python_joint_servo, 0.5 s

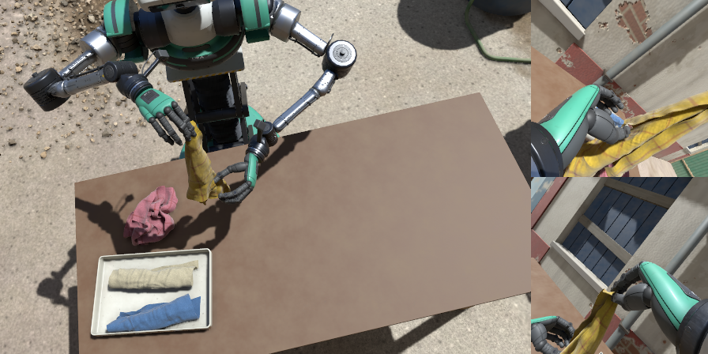R joints 107 47 -65 113 59 -50 44, 545 -14 1283, 58 41 -71, 57 42 71, 0, tips 17 39 125, 25 52 126, 9 50 127, -13 47 122, -27 49 109. L joints 76 53 -81 110 153 20 12, 594 20 1058, 28 -96 0, -96 -28 1, 36, tips 15 -21 125, 21 -72 125, 4 -72 125, -13 -73 121, -28 -75 109. Torso joints 229. Base. Camera 1097 151 2154, -42 0 -91, 15 99 -7
right.servo_j([1.872, 0.815, -1.127, 1.966, 1.027, -0.865, 0.771])
right.gripper.move(0.000)
right.move_thumb(0.017, 0.039, 0.125)
right.move_index(0.025, 0.052, 0.126)
right.move_middle(0.009, 0.050, 0.127)
right.move_ring(-0.013, 0.047, 0.122)
right.move_little(-0.027, 0.049, 0.109)
left.servo_j([1.327, 0.922, -1.420, 1.922, 2.679, 0.352, 0.210])
left.gripper.move(0.036)
left.move_thumb(0.015, -0.021, 0.125)
left.move_index(0.021, -0.072, 0.125)
left.move_middle(0.004, -0.072, 0.125)
left.move_ring(-0.013, -0.073, 0.121)
left.move_little(-0.028, -0.075, 0.109)
torso.move(0.229)
base.move(0.000, 0.000, 0.000)

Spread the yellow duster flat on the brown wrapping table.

right.move_thumb(0.018, 0.072, 0.110)
right.move_index(0.019, 0.036, 0.118)
right.move_middle(0.005, 0.039, 0.121)
right.move_little(-0.028, 0.049, 0.109)
left.servo_j([1.346, 0.873, -1.432, 1.878, 2.695, 0.358, 0.199])
left.move_thumb(0.015, -0.022, 0.124)
left.move_index(0.021, -0.073, 0.126)
left.move_ring(-0.013, -0.073, 0.122)
